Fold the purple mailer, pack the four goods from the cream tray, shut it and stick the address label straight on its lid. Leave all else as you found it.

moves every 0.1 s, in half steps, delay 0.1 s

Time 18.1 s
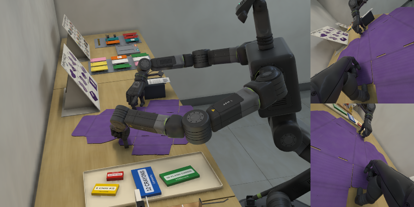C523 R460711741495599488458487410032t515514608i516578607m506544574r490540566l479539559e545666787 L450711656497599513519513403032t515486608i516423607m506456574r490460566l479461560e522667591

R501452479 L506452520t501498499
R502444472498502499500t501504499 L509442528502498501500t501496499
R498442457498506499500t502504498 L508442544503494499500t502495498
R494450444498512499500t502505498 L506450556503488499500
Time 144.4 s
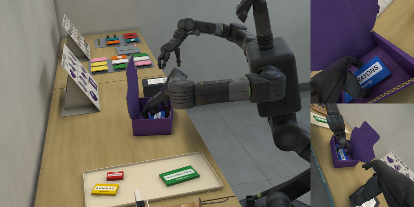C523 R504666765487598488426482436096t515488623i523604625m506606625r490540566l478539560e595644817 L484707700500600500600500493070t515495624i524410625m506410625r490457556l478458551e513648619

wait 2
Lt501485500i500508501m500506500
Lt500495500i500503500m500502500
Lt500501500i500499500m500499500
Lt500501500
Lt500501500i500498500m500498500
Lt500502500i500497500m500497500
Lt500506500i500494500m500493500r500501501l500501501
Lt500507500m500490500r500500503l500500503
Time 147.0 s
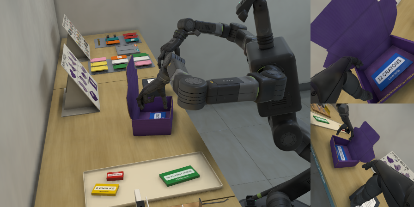C523 R504666765487598488426482436096t515488623i523604625m506606625r490540566l478539560e595644817 L482681669500600499596500472085t515504624i524404625m507403625r490460566l479461560e524637585

L497494386500520500500e568516399
L497496390500522500500e572514410
L498500393500526500500
L499498395500528500500
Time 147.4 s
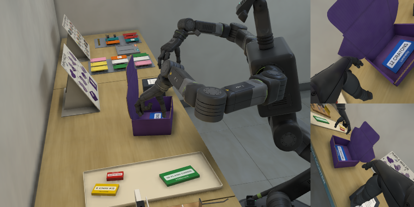C523 R504666765487598488426482436096t515488623i523604625m506606625r490540566l478539560e595644817 L481681650500600499592500460085t515504624i524404625m507403625r490460566l479461560e538640566

L501498396500528500500
L503498400500530500500
L507498401500530500500
L513498402500530500500
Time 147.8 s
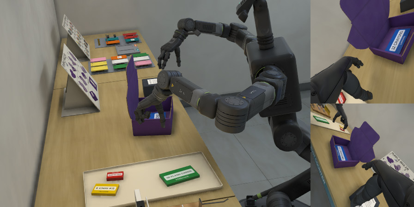C523 R504666765487598488426482436096t515488623i523604625m506606625r490540566l478539560e595644817 L481681627499600500580500440085t515504624i524404625m507403625r490460566l479461560e553644555

L521498404500530500500
L530502406498530499500
L535502408498528499500
L540504411498528499500
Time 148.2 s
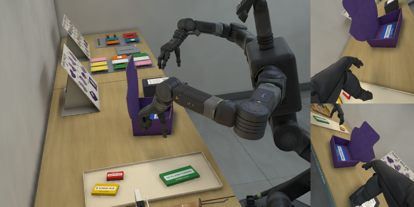C523 R504666765487598488426482436096t515488623i523604625m506606625r490540566l478539560e595644817 L486681608500600500567500426085t515504624i524404625m507403625r490460566l479461560e565646548

L547502411500528500500
L554504415500528500500
L558506415500528500500
L558506424500526500500
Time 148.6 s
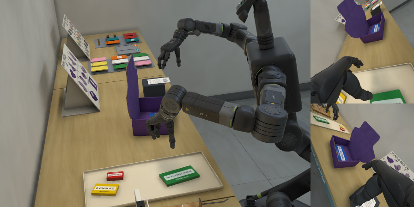C523 R504666765487598488426482436096t515488623i523604625m506606625r490540566l478539560e595644817 L496682591499600500552500414085t515504624i524404625m507403625r490460566l479461560e578647545

L554506437498524499500
L541504455498518499500
L526502473
L512500488501504498500
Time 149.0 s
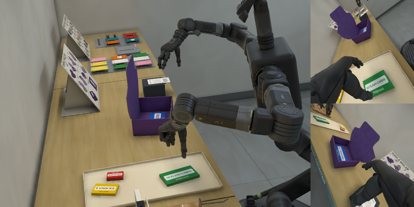C523 R504666765487598489426482436096t515488623i523604625m506606625r490540566l478539560e595644817 L505683581499600500541500409085t515504624i524404625m507403625r490460566l479461560e586647543

hold
hold
hold
hold
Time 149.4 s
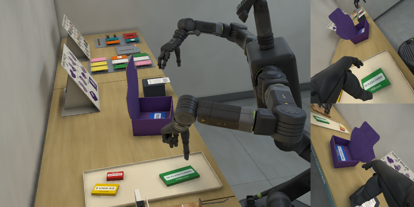C523 R504666765487598489426482436096t515488623i523604625m506606625r490540566l478539560e595644817 L505683580500600500540500408085t515504624i524404625m507403625r490460566l479461560e586647543

hold
hold
L499498502
hold
hold
hold
L502498501
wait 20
L500536500500502500500t500503500i500496500m500497500
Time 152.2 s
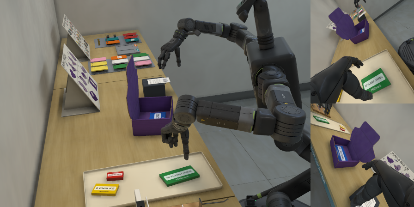C523 R504666765487598489426482436096t515488623i523604625m506606625r490540566l478539560e595644817 L505683581500600500540500408085t515504624i524404625m507403625r490460566l479461560e586647543

L499572502500504500500
L500586500
L500570500499502502500
L500558500499502502500
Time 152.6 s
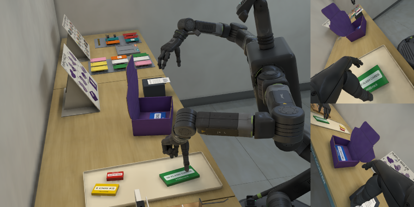C523 R504666765487598489426482436096t515488623i523604625m506606625r490540566l478539560e595644817 L505698581500600500538500408092t514507624i524399625m507400625r490460566l479461560e586647543

L502548501
L502538501
L502528501
L500514500
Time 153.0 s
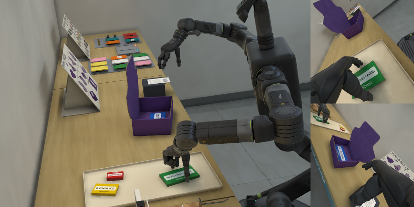C523 R504666765487598489426482436096t515488623i523604625m506606625r490540566l478539560e595644817 L505707581500600500537500407092t514507624i524400625m507400625r490460566l479461560e586648543

L500504500
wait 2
Lt501494500i500505500m499504500
Li500506500m500505500
Lt500494500i500506500m500505500
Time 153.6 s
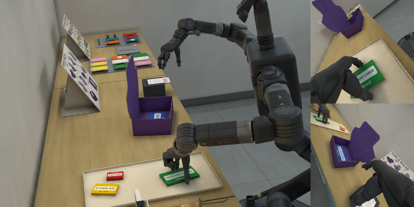C523 R504666765487598489426482436096t515488623i523604625m506606625r490540566l478539560e595644817 L505707581499600500537500407082t515501624i524405625m506404625r490460566l479461560e586648543

Lt500494500i500506500m500505500
Lt500494500i500506500m500505500
Lt500494500i500506500m500505500
Lt500499500i500501500m500505500
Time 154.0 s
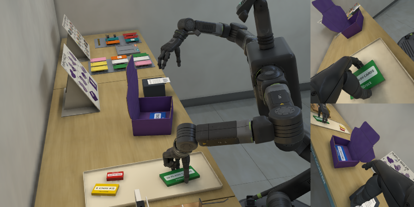C523 R504666765487598489426482436096t515488623i523604625m506606625r490540566l478539560e595644817 L505707581499600500537500407073t515497624i524410625m506409625r490460566l479461560e586648543

Lm500505500
Lt500497500i500502500m500501500
Lt500489501i499506501m500503500r500499499l500500499
Lt501482500i499509501m500506500r500500497l500500497
Lt501479499i499510500m500508499l501500497
L502490501r500500497
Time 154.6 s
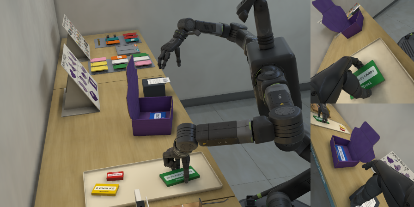C523 R504666765487598489426482436096t515488623i523604625m506606625r490540566l478539560e595644817 L505707581499600500537500407070t515495624i524410625m506410625r490460563l479461557e586648543

L501470503r500500497l501499497
L499450502500498500500
L498444504500494500500t500482499r500500497
L493446510500488500500r500500497l500500498
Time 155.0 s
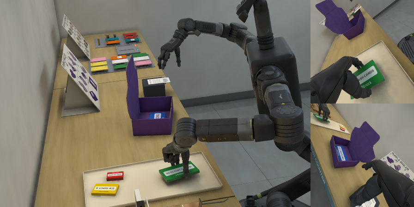C523 R504666765487598489426482436096t515488623i523604625m506606625r490540566l478539560e595644817 L504700581499600500539500408070t515495624i524410625m507410625r490460560l479460555e586647543

L483450525500482500500
L470452544500476500500r500499498l500500498
L457452562500474500500
L450454578500474500500
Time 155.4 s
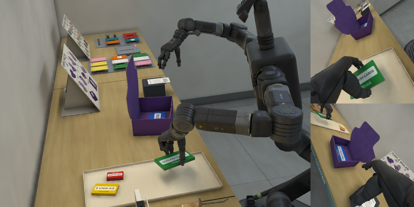C523 R504666765487598489426482436096t515488623i523604625m506606625r490540566l478539560e595644817 L498689590500600500554500416070t515495624i524410625m507410625r491459558l479460552e583647544

L444458591500474500500t501482499r499499499l500499499
L444462599500474500500
L444466604500474500500
L452472606500472500500r500499499l500499499e414494532
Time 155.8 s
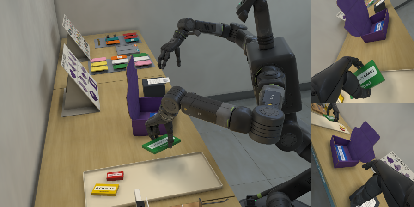C523 R504666765487598489426483436096t515488623i523604625m506606625r490540566l478539560e595644817 L486683610501600499568499427070t515495624i524410625m507410625r490459557l479459552e567648548

L460480603501472503500e421488535
L471486599501472503500
L484492594502472501500
R503498499 L493496594500472500500
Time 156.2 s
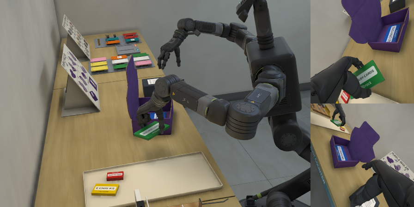C523 R504666765487598489426482436096t515488623i523604625m506606625r490540566l478539560e595644817 L481680627500600500579500439070t515495624i524410625m507410625r490458556l478458551e552646555

L499498595500470500500
L503498597500470500500
L505498597500470500500
L505498597499474502500e430488568
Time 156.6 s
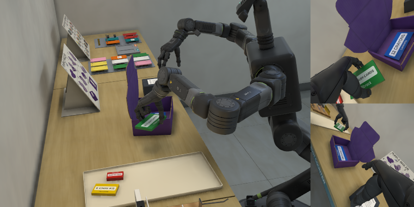C523 R504666765487598489426482436096t515488623i523604625m506606625r490540566l478539560e595644817 L481681646501600499590499456070t515495624i524410625m507410625r490458556l478458551e538645566

L504498595501478503500e435482575
L504498593502480501500
L504498593502480501500
L506504594500480500500
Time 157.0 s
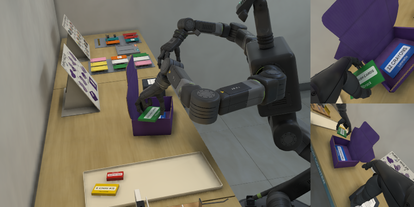C523 R504666765487598489426482436096t515488623i523604625m506606625r490540566l478539560e595644817 L481681665500600500595500470070t515495624i524410625m507410625r490458556l478458551e525642582

L507504596500482500500
L508502595500482500500e456488601
L511502594500482500500e464488604
L511502589500482500500e472490602
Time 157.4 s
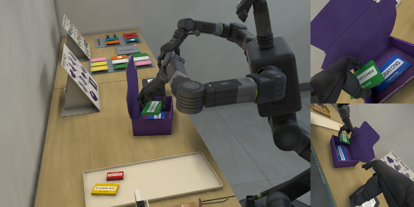C523 R504666765487598489426483436096t515488623i523604625m506606625r490540566l478539560e595644817 L482682685500600499599499483070t515495624i524410625m507410625r490458556l478458551e516641602

L510502580500484500500
L508504566501488503500
L507502545501492503500
L506500525500494500500
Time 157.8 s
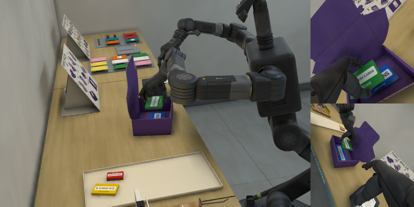C523 R504666765487598488426482436096t515488623i523604625m506606625r490540566l478539560e595644817 L484683700500600499600500492070t515495624i524410625m507410625r490458556l478458551e513640617

Lt502481499m499508499r500499499
hold
hold
hold
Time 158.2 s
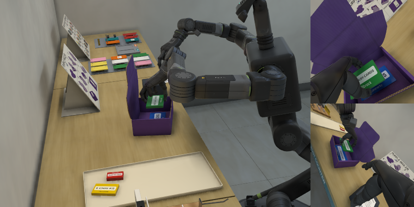C523 R504666765487598488426482436096t515488623i523604625m506606625r490540566l478539560e595644817 L484683700500600499600500493070t515495624i523410625m506410625r490457556l478458551e513640619

hold
hold
L502498496
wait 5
Lt500482499i500510500m500508500
hold
L502508496
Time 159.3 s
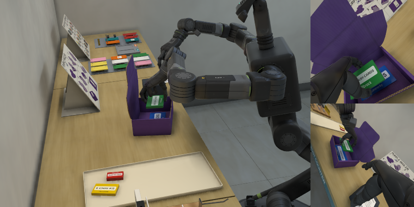C523 R504666765487598488426482436096t515488623i523604625m506606625r490540566l478539560e595644817 L484683700500600499600500493070t515495624i524410625m506410625r490457556l478458551e513640619

L502534496
L502562496
L503578499e498538499
L501574498e500534500
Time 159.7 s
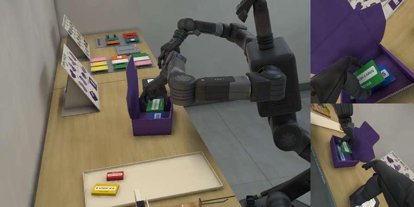C523 R504666765487598488426482436096t515488623i523604625m506606625r490540566l478539560e595644817 L484692700500600499600500493070t515495624i524410625m506410625r490457555l478458551e513646619

L503558499
L503540499
L503526499
L502516496
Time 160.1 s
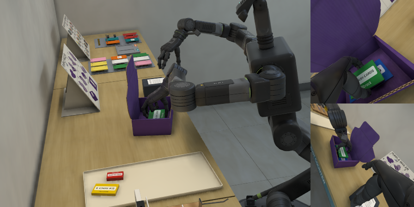C523 R504666765487598488426482436096t515488623i523604625m506606625r490540566l478539560e595644817 L484704700500600499600500493070t515495624i524410625m506410625r490457555l478458551e513651619

L502506496
hold
hold
L501498498t500486500i500508501m500506500
Lt500495500i500503500m500502500
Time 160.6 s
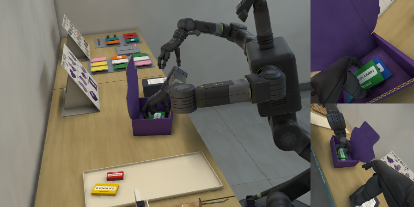C523 R504666765487598488426482436096t515488623i523604625m506606625r490540566l478539560e595644817 L484705700500600499600500493074t515497624i524409625m506408625r490457555l478458551e513652619

Lt500501500i500499500m500499500
Lt500501500i500499500m500499500
Lt500501500i500498500m500498500
Lt500502500i500498500m500497500
Lt500506500i500495500m500494500r500501501l500501501
Lt500506500r500501502
Lm500498500r500501505l500501504
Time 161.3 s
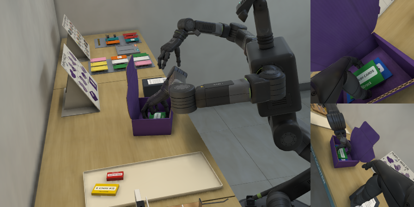C523 R504666765487598488426482436096t515488623i523604625m506606625r490540566l478539560e595644817 L484705700500600499600500493085t515503624i524404625m506403625r490458557l478459552e513652619

Lt500501500r500501504l500501504
L501494498r500501507l501501506
L501474498l500500503
L502448496r500501505l500500503
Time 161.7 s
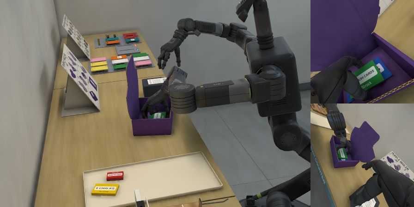C523 R504666765487598488426482436096t515488623i523604625m506606625r490540566l478539560e595644817 L484702700500600499600500493085t515504624i524404625m506403625r490459564l478460557e513651619

L501420489r500500502l500500502e500456491
L501406479e502448481
L500414462500502500500l501501501e505454467
L498438448500504500500e509468453
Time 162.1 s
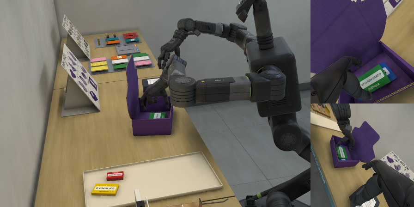C523 R504666765487598488426482436096t515488623i523604625m506606625r490540566l478539560e595644817 L484687696500600499600500493085t515504624i524404625m506403625r490459566l478461559e513642615

L498464430500506500500
L496476416500506500500
L498488402500508500500
L496488392500508500500
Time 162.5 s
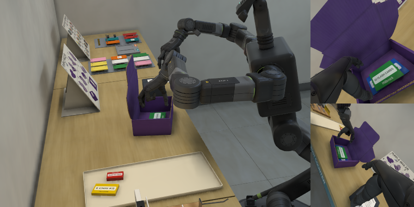C523 R504666765487598488426482436096t515488623i523604625m506606625r490540566l478539560e595644817 L483682681500600499599500488085t515504624i524404625m506403625r490459566l479461559e517641599

L496490383500508500500
L494492382500508500500e557506390
L492496386500508500500e562502403
L490496387500508500500
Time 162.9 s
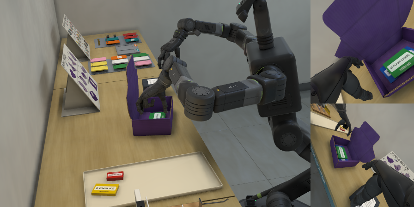C523 R504666765487598488426482436096t515488623i523604625m506606625r490540566l478539560e595644817 L481681658499600500598500483085t515504624i524404625m506403625r490459566l479461559e528642578

L485496391501508498500
L482498394501508498500
L477500398500508500500
L475498399500508500500
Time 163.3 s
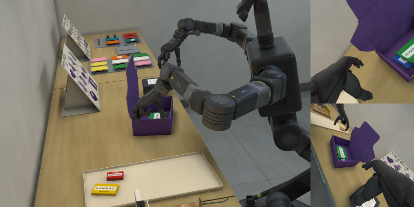C523 R504666765487598488426482436096t515488623i523604625m506606625r490540566l478539560e595644817 L478680637500600500597500477085t515504624i524404625m506403625r490459566l479461559e541644563

L472498400500506500500
L470498406500504500500
L465500406
L462500407499496502500e529496481
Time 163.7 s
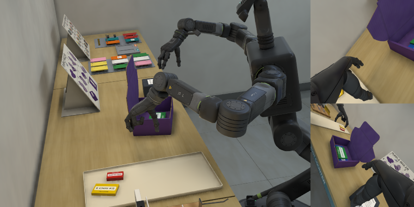C523 R504666765487598488426482436096t515488623i523604625m506606625r490540566l478539560e595644817 L470681616500600500597500474085t515504624i524404625m506403625r490459566l479461559e550646556

L460500408499494502500
L457498409500494500500
L456500410500494500500
L454502410500494500500
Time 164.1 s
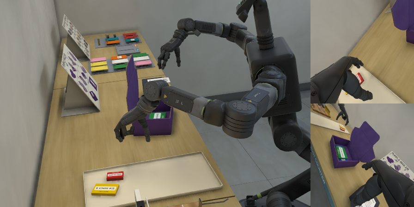C523 R504666765487598489426482436096t515488623i523604625m506606625r490540566l478539560e595644817 L461681597500600500598500478085t515504624i524404625m506403625r490459566l479461559e553646554

L449504412499494502500
L446502412499494502500
L443502415499494502500
L442504417500494500500
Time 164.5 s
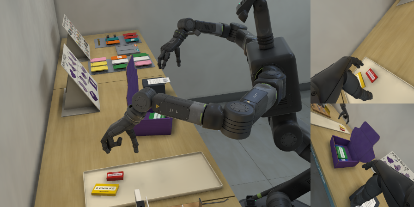C523 R504666765487598489426482436096t515488623i523604625m506606625r490540566l478539560e595644817 L450682580500600500598500482085t515504624i524404625m506403625r490459566l479461559e550647556

L445506425500494500500
L449504436e460496532
L463502456497496501500e467492527
L478498472
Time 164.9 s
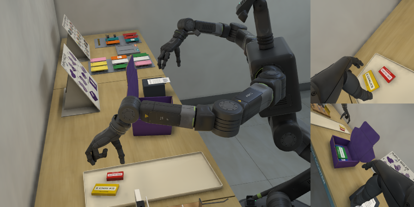C523 R504666765487598489426482436096t515488623i523604625m506606625r490540566l478539560e595644817 L441684568501600500599499485085t515504624i524404625m506403625r490459566l479461559e542646562

L491498487
hold
hold
hold
hold
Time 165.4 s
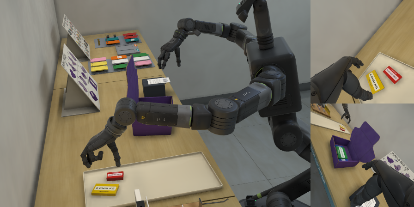C523 R504666765487598489426482436096t515488623i523604625m506606625r490540566l478539560e595644817 L440683567500600499599499485085t515504624i524404625m506403625r490459566l479461559e540646563

hold
L502496501
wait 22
L502504501
L500534500t500505500i500494500m500494500
L496568498t501507500i499495501m500493500
L496582498500502500500
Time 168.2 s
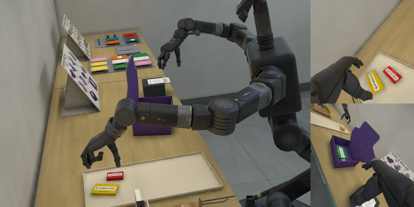C523 R504666765487598489426482436096t515488623i523604625m506606625r490540566l478539560e595644817 L440688567500600499599499485092t514507624i524400625m506400626r490459566l479461559e540649563

L498572499i500498500
L500556500
L502548501
L502538501t499500500
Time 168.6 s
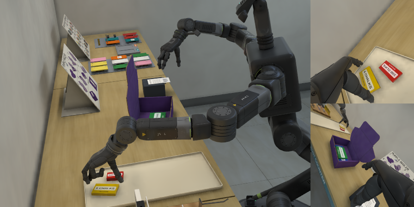C523 R504666765487598489426482435096t515488623i523604625m506606625r490540566l478539560e595644817 L439702567500600500599499484096t516510624i524397625m506397626r490459566l479461559e540654564

L502528501
L502514501
hold
hold
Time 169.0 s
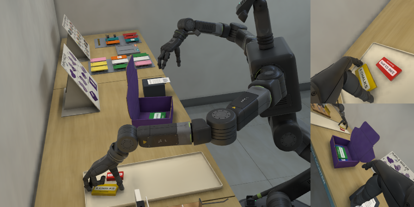C523 R504666765487598489426482436096t515488623i523604625m506606625r490540566l478539560e595644817 L439707567500600500599500484096t515510624i524396625m506396625r490459566l479461559e540656564

Lt500497501i500502501m500501500
Lt500492501i500506501m500505500
Lt500493501
Li500504500m500505500
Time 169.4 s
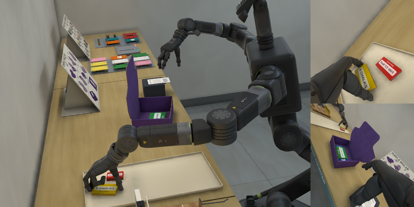C523 R504666765487598489426482436096t515488623i523604625m506606625r490540566l478539560e595644817 L439707567500600499599500484088t515503625i524402626m506399625r490459566l479461559e540656564

Lt500497499i500503499m500505500
Lm500505500
Lt500496500i500504500m500505500
Lt500501500i500499500m500505500
